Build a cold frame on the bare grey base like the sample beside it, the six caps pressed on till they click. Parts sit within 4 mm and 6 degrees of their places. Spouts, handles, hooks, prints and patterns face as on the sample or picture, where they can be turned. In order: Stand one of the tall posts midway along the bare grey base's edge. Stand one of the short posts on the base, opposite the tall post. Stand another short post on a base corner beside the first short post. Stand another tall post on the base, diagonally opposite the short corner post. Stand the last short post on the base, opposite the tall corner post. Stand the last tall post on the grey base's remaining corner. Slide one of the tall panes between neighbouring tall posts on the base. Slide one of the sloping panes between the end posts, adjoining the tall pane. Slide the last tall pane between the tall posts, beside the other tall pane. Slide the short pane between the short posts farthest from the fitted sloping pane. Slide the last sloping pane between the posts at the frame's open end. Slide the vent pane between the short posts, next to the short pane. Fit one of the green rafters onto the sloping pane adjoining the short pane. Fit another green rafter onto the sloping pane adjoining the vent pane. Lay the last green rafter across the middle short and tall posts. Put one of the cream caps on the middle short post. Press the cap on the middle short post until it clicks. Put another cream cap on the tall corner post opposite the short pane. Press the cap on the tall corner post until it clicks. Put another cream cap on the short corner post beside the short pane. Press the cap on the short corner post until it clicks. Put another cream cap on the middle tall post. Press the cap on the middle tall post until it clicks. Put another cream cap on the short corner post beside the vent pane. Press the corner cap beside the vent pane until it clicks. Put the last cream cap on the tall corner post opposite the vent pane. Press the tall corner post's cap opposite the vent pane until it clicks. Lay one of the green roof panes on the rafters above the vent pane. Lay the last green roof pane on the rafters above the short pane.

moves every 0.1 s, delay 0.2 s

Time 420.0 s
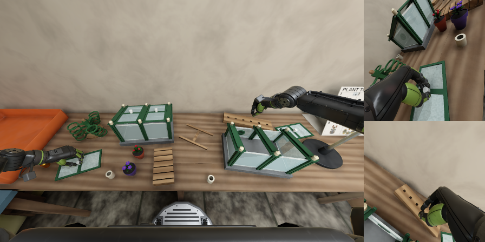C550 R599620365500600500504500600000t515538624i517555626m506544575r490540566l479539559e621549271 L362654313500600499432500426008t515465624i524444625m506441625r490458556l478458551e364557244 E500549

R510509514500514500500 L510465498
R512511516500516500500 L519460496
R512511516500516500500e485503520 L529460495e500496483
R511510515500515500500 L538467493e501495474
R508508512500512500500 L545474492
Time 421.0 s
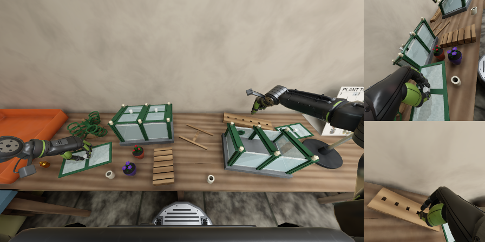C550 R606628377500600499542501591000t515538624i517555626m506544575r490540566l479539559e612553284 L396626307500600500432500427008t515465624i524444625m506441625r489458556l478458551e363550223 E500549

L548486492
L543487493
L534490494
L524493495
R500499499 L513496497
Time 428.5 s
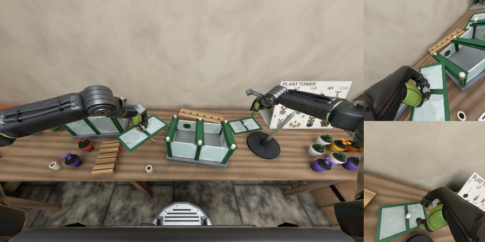C550 R606628377500600499542501591035t515521625i524570625m506571625r490540566l479539559e612552283 L462601330503599486480487403009t515466624i523444626m506441625r490457556l478458551e385555289 E500549

Rt500500501i500502500m500501500r500500501l500500501 L549490513496486501500e556489540
L548491513496485502500e558492534
L547495512496485502500e559494526
L544500512496485502500
L535509509496485502500
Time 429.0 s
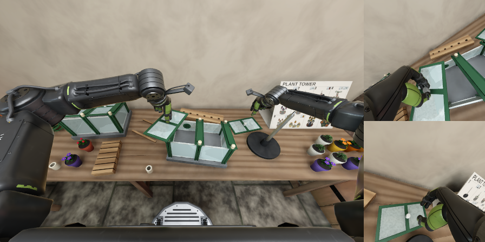C550 R606628377500600500542501591028t515525625i524568625m506568625r490540566l479539560e611553283 L489598337504598480508479403009t515466624i523444626m506441625r490457556l478458551e416551308 E500549

L525516506496487502500
L513517503497490502500
L504512501499494501500
L499506499
hold
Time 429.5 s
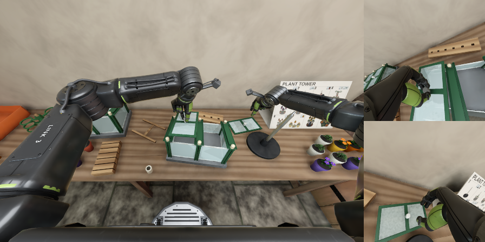C550 R606628377500600500542501591029t515525625i524569625m506569625r490540566l479539560e611552283 L503604341505596474532473409009t515466624i523444626m506441625r490457556l478458551e434554312 E500549

L499499499
hold
hold
hold
hold
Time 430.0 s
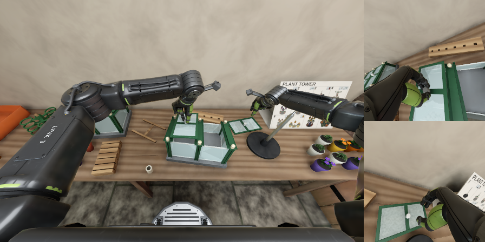C550 R606628377500600500542501591029t515525625i524569625m506569625r490540566l479539560e611552283 L504606341505596474533474409009t515466624i523444626m506441625r490457556l478458551e434554312 E500549

hold
hold
hold
L498498499
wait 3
L499500499498499500500
L499503500497499500500
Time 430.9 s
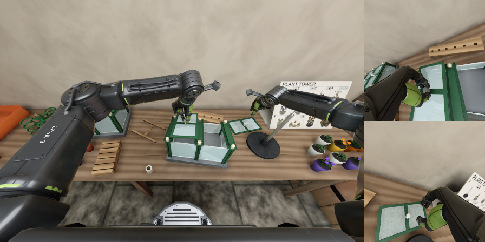C550 R606628377500600500542501591029t515525625i524569625m506569625r490540566l479539560e611552283 L503605341505596474532474409009t515466624i523444626m506441625r490457556l478458551e434554312 E500549

L499507500498500499500
L499510499
L498511499499500500500
L499509499
hold
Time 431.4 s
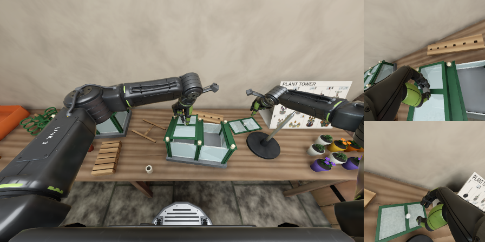C550 R606628377500600500542501591029t515525625i524569625m506569625r490540566l479539560e611552283 L503610341506595470533470410009t515466624i523444626m506441625r490457556l478458551e434557312 E500549

L499500499
hold
hold
hold
hold
hold
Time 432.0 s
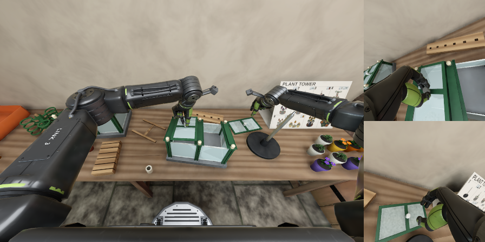C550 R606628377500600500542501591029t515525625i524569625m506569625r490540566l479539560e611552283 L503612341506595470533470410009t515466624i523444626m506441625r490457556l478458551e434558312 E500549

L500500499501500500500
L500502499
L500504498
L499505498
L498504499
L497502500
L498501500501501502500
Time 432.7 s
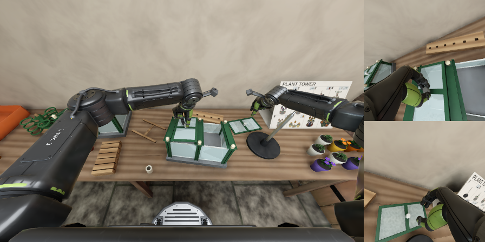C550 R606628377500600500542501591029t515525625i524569625m506569625r490540566l479539560e611552283 L504614341506596471533471410009t515466624i523444626m506441625r490457556l478458551e434560312 E500549

L500502499501502504500e507496501
L501502499501501504500
L501501500501501504500
L501502500500501503500
L500502500500501502500
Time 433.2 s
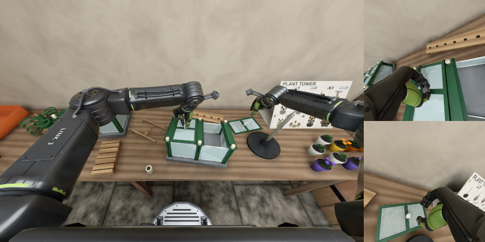C550 R606628377500600500542501591029t515525625i524569625m506569625r490540566l479539560e611552283 L503616341500596472533474409009t515466624i523444626m506441625r490457556l478458551e437558312 E500549

hold
L499499499
hold
hold
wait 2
L499500498
